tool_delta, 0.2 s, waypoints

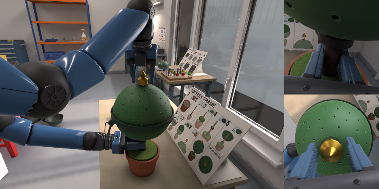R 5 176 564, 5 95 30, 99 0 -14, 54. L 4 459 562, 100 4 2, 2 0 -100, 29. Base. Camera 595, 0 39 92, 100 -1 0

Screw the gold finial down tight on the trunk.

R499500501500479500500 L500500500500500500471 B500500500
